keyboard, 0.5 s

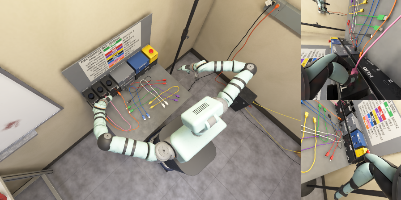R 333 1104 662, 8 97 25, -95 0 30, 61, tips 13 -11 103, 13 89 104, 5 37 63. L -272 1163 435, -40 82 41, -73 -2 -68, 3, tips 15 -30 104, 14 -52 105, 5 -38 53. Base. Camera 1304, 5 94 34, 100 -6 0

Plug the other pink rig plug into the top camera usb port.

R> d1 x1 L> a8 f1 w5 x3 thumb -1 -2 0 index 0 1 -1
